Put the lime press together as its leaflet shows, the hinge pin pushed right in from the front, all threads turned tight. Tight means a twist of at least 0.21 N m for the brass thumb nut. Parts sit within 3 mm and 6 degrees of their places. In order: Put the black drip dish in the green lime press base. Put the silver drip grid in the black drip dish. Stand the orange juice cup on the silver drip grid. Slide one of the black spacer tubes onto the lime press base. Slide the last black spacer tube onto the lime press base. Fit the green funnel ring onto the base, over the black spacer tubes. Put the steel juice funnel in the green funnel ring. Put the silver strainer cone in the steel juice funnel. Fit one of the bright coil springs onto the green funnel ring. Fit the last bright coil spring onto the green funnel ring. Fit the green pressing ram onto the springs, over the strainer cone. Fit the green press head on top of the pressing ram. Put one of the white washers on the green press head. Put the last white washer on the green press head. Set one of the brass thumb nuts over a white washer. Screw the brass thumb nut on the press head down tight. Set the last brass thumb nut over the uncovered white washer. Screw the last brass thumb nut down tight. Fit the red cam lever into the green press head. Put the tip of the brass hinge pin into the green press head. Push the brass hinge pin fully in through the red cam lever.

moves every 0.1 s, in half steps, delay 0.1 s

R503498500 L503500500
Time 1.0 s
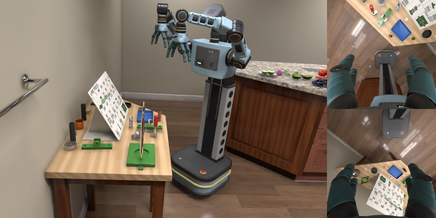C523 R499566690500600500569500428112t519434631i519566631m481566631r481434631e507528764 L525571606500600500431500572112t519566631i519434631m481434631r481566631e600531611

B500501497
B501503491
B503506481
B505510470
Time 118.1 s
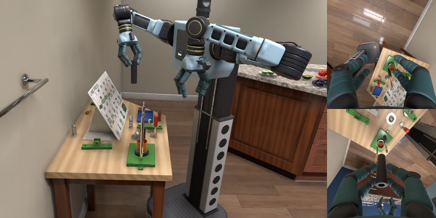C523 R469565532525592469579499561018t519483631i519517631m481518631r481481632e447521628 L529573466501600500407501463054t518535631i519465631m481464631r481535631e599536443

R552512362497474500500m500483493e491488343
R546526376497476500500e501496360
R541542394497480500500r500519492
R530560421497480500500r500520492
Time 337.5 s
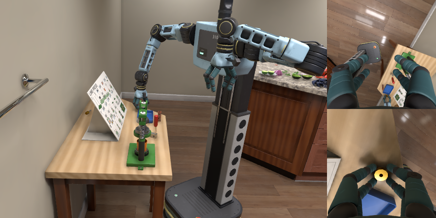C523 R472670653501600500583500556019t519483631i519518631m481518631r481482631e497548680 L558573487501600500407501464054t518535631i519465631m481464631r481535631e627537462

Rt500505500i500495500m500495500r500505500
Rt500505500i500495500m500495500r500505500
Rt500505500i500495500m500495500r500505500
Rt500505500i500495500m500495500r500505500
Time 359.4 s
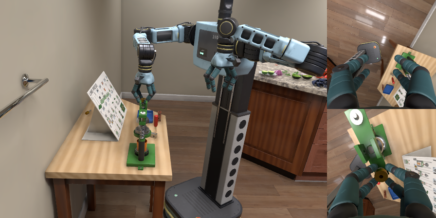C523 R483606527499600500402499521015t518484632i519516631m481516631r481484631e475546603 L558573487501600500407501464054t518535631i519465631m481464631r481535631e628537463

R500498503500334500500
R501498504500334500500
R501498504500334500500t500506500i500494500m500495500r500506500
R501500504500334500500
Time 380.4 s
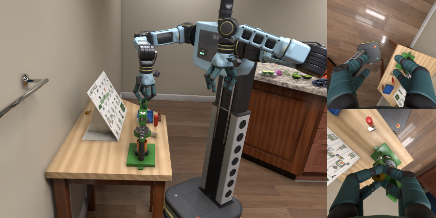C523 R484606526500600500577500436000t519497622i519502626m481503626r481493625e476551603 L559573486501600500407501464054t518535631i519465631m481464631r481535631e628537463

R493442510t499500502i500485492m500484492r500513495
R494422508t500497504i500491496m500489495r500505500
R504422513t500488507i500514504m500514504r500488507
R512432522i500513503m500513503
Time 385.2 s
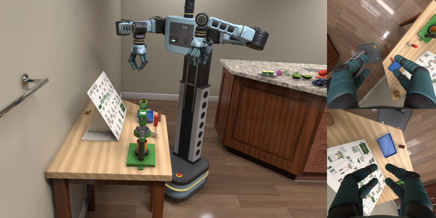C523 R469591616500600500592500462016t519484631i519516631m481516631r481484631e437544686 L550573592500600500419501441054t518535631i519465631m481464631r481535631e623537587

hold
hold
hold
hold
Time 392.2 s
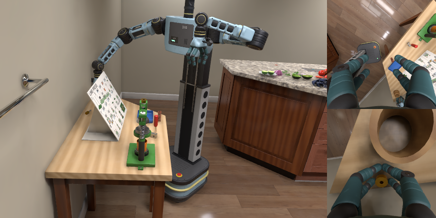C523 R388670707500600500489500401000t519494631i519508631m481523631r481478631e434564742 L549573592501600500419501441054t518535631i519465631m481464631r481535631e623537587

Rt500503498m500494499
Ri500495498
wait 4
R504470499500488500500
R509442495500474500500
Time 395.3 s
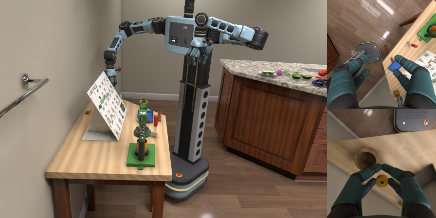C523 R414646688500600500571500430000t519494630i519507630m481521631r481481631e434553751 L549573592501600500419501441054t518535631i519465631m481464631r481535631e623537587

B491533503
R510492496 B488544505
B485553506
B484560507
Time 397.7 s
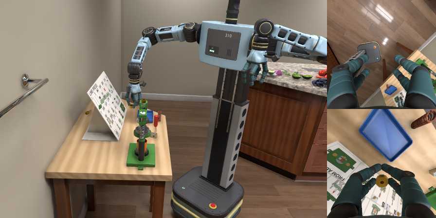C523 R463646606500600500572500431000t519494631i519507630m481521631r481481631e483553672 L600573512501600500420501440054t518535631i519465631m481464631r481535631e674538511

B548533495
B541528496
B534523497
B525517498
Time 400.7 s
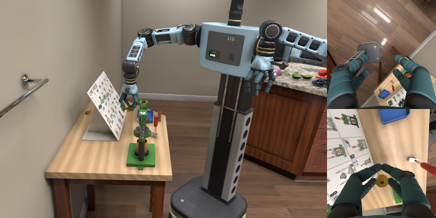C523 R462633570500600500599500484000t519494631i519507630m481521631r481481631e478551640 L595573483501600500419501441054t518535631i519465631m481464631r481535631e668537477

R516442458500418500500
R516440458500418500500
R514440460500418500500
R514442460500418500500e488488470
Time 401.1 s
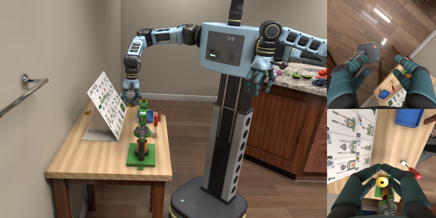C523 R464624563500600500596500529000t519494631i519507630m481521631r481481631e477551636 L594573483501600500419501441054t518535631i519465631m481464631r481535631e668537477

R514442460500418500500e488486470
R514442460500418500500
R516442458500420500500
R516444458500420500500i500496499
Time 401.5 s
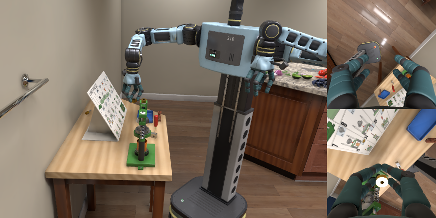C523 R466615556499600500574500567000t519494631i519507630m481521631r481481631e475549632 L595573483501600500419501441054t518535631i519465631m481464631r481535631e668537477

R514444457499418499500
R516444455499418499500
R516446455500418500500
R517448454500418500500
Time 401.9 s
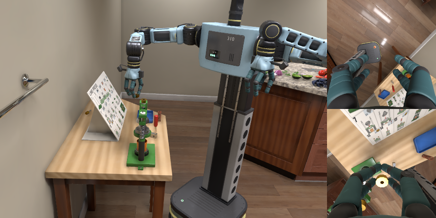C523 R468607550500600500539500592000t519494631i519507631m481521631r481481631e474547626 L595573483501600500419501441054t518535631i519465631m481464631r481535631e668537477

R516448453500418500500
R516450450500418500500
R518452448500418500500
R519454447500418500500e498484442
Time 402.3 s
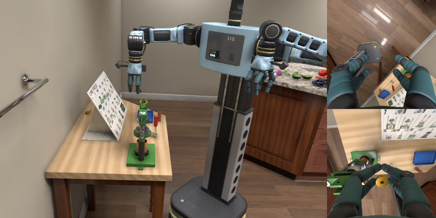C523 R471599542500600500495500600000t519494631i519507631m481521631r481481631e473546618 L595573483501600500419501441054t518535631i519465631m481464631r481535631e668537477

R519456447500420500500e500482441
R519458444500420500500e501478439
R521462443500418500500
R521462443499418499500
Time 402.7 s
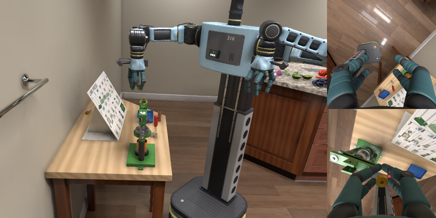C523 R474592533500600501453499588000t519494631i519507631m481521631r481481631e472543609 L595573483501600500419501441054t518535631i519465631m481464631r481535631e668537478

R521464440499418499500
R521468440499418499500
R521470440499418501500
R522474439499418501500i500497498
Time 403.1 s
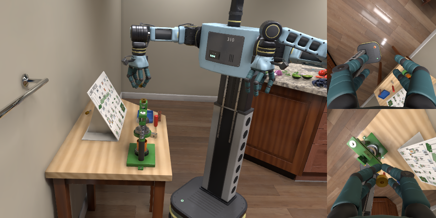C523 R477587524500600501420500560000t519493631i519507631m481521631r481481631e474541599 L595573483501600500419501441054t518535631i519465631m481464631r481535631e668538477

R522478436499418501500
R522482436500418500500
R522488436499418499500
R522494436499418499500
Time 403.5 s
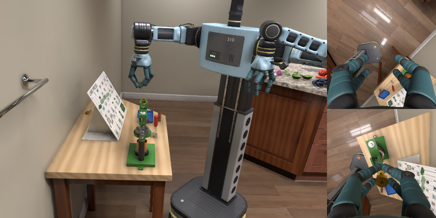C523 R480583513500600501402500519000t519494631i519507630m481521631r481481631e477539589 L595573483501600500419501441054t518535631i519465631m481464631r481535631e668538477

R521504437497418500500
R519518441499420501500
R519532450499418501500
R514546462499418501500
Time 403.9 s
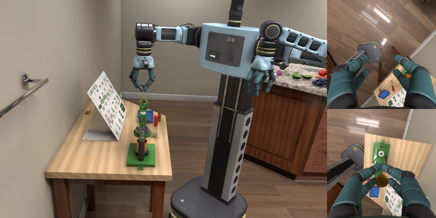C523 R483583503500600501403500475000t519494631i519507630m481521631r481481631e481538579 L595573483501600500419501441054t518535631i519465631m481464631r481535631e668538477

R509556475497422500500
R505562487497442500500
R502560496497466500500
R501544501500484500500
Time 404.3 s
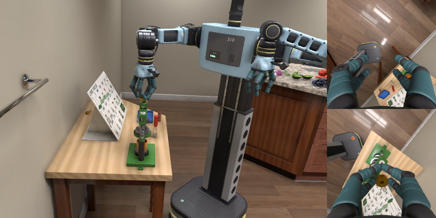C523 R485591497500600500421500438000t519494631i519507630m481521631r481481631e484541574 L595573483501600500419501441054t518535631i519465631m481464631r481535631e668538477

hold
hold
hold
hold
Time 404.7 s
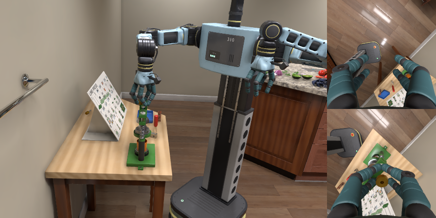C523 R485597497500600501426500433000t519494631i519507630m481521631r481481631e485544574 L595573483501600500419501441054t518535631i519465631m481464631r481535631e668538477

R500500503
hold
hold
Ri500496499
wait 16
Ri500497498
hold
hold
hold
hold
hold
hold
hold
hold
hold
hold
hold
R503502503
R504506502497500500500
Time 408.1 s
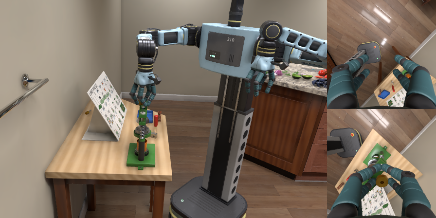C523 R485597497500600501426500433000t519494631i519507630m481521631r481481631e485544574 L595573483501600500419501441054t518535631i519465631m481464631r481535631e668538477

R507510499
R506510497
R507510496
R507510496i500496499
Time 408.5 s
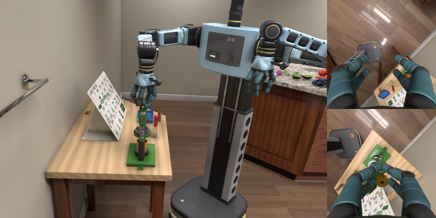C523 R486599496500600500426500433000t519494631i519507630m481521631r481481631e485545574 L595573483501600500419501441054t518535631i519465631m481464631r481535631e668538477

R507512496497500500500
R507512499
R507512499
R507510499
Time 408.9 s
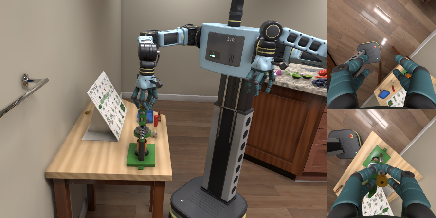C523 R487601495500600499426499433000t519494631i519507631m481521631r481481631e485546573 L595573483501600500419501441054t518535631i519465631m481464631r481535631e668538477

R504506499499500501500
R503504500
R501506501
R500508503
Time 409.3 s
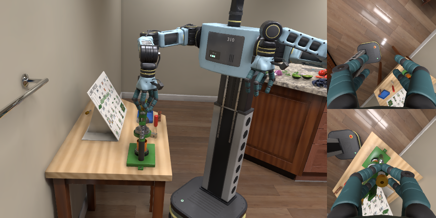C523 R488602495500600498426498433000t519494631i519507631m481521631r481481631e486546573 L595573483501600500419501441054t518535631i519465631m481464631r481535631e668538477

R500510503
R500512503
R501512504
R501512504
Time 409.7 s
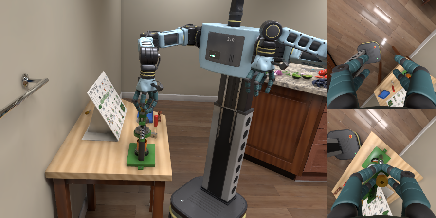C523 R488604495500600498426498433000t519494631i519507631m481521631r481481631e486547573 L595573483501600500419501441054t518535631i519465631m481464631r481535631e668538477

hold
hold
hold
hold
hold
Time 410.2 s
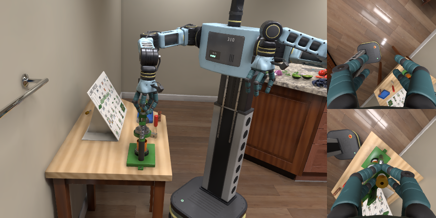C523 R488605495499600498426498433000t519494631i519507631m481521631r481481631e486548573 L595573483501600500419501441054t518535631i519465631m481464631r481535631e668538477

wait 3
R493502498500542500500
R487502495500584500500
R482502495500620500500
R478500496500634500500
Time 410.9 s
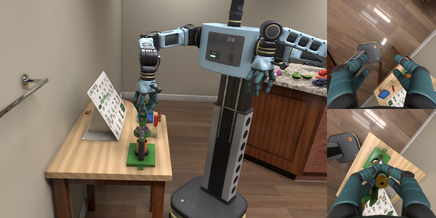C523 R487605494499600498416498446000t519494631i519507631m481521631r481481631e487548572 L595573483501600500419501441054t518535631i519465631m481464631r481535631e668538477

R476500500500638500500
R476500503499638501500i500497499
R477500508499638501500t500496500i500503499m500498499r500503499
R478500512499632501500t500486501i500513501m500502500r500497500
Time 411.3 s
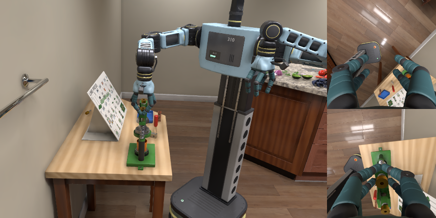C523 R484605493499600500401499515000t519494631i519507631m481521631r481481631e488548570 L595573483501600500419501441054t518535631i519465631m481464631r481535631e668538477

R484500512500598500500t500480500i500520500m500505500r500493500
R491500508500558500500t500484500i500517501m500506501
Rr500495500
Rm500502500r500498500
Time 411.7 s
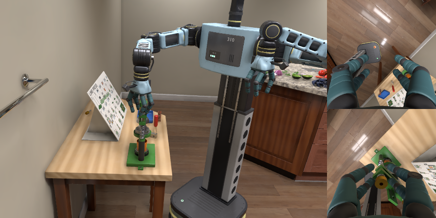C523 R481605495499600501426499567032t519475631i519523631m481525631r481475631e487548571 L595573483501600500419501441054t518535631i519465631m481464631r481535631e668538477

Rt500500501i500501500
Rt500501500
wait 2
R500498506
R498500507
hold
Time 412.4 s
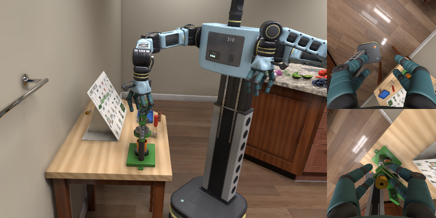C523 R481605495499600501428498570037t519474631i519526631m481527631r481473631e487548571 L595573483501600500419501441054t518535631i519465631m481464631r481535631e668538477

hold
hold
hold
R507498510499500499500
R515496516497498497500
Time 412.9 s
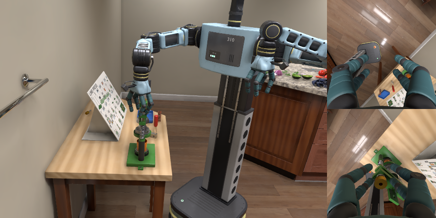C523 R481606495499600501428498570037t519474631i519526631m481527631r481473631e487548571 L595573483501600500419501441054t518535631i519465631m481464631r481535631e668538477

R522496524
R523496525t500506500i500493500m500494500r500506500
Rt500502500i500497500m500498500r500502500
R509498513t500505499i500491498m500492499r500509498
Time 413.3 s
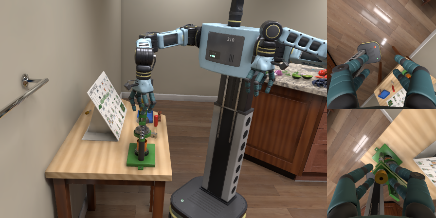C523 R484605497499600499428500569031t519477631i519524631m481523631r481476631e485549575 L595573483501600500419501441054t518535631i519465631m481464631r481535631e668538477

Rt500510497i500484495m500486496r500516495
Rt500513496i500480493m500482494r500520493
Rt500511496i500484493m500485494r500516494
Rt500508498i500489496m500490496r500511497
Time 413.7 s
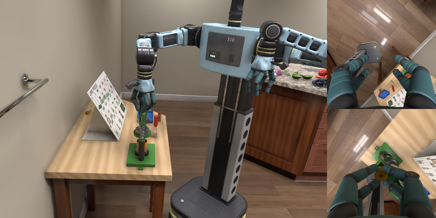C523 R484605499500600500428500569005t519487628i519509627m481508627r481492626e484549576 L595573483501600500419501441054t518535631i519465631m481464631r481535631e668538477

Rt500505499i500493498m500496499r500505499
Rt500502501i500496500m500498501r500503500
hold
R501500504500492500500t500502500
R500502503500454500500t500501500i500497499m500498500r500503500
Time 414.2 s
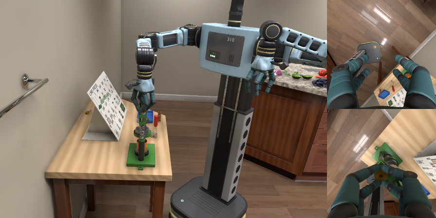C523 R484605498500600500428500569001t519490628i519507628m481507627r481493627e484549576 L595573483501600500419501441054t518535631i519465631m481464631r481535631e668538477

R501502501500410500500t500500501i500499500m500500501r500501501
R501502501500372500500t499499501i500501501m500502501r500499501
R501502504500354500500t499498501i500502501m500503501r500498501
R501502504500348500500t500497501i500503501m500504501r500497501
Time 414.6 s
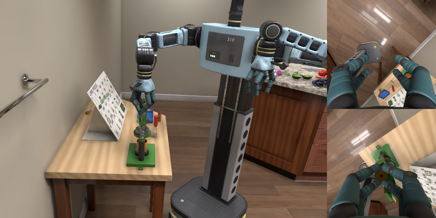C523 R484605498500600500408500540002t519490629i519509629m481507628r481492628e484548575 L595573483501600500419501441054t518535631i519465631m481464631r481535631e668538477

R501500504500346500500t500497501i500503501m500504502r500496502
R501500504500346500500t500497501m500504502
R500498503500344500500t500501500i500497500m500501501r500501500
R500500503500344500500t500506498i500490497m500493497r500508497
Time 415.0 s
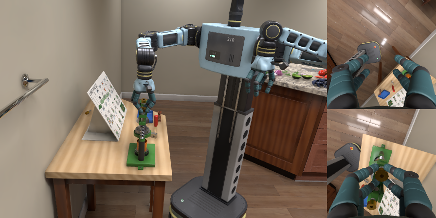C523 R484605498500600500408500460010t519487630i519513630m481511630r481489630e484548576 L595573483501600500419501441054t518535631i519465631m481464631r481535631e668538477

R500498503500352500500t500510496i500483493m500486494r500514494
R500498503500392500500t500510496i500483492m500485493r500515493
R501498504500436500500t500508497i500485493m500487494
Rm500488494r500512494
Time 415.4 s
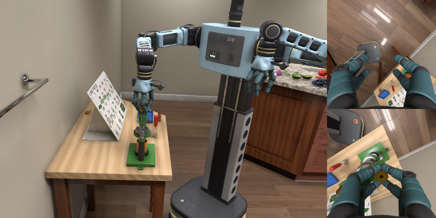C523 R484605498500600500463500407000t519493628i519506628m481506628r481494628e484547576 L595573483501600500419501441054t518535631i519465631m481464631r481535631e668538477

Rr500512494
Rt499506497i500487493m500488494
Rr500512494
R501498504500508500500
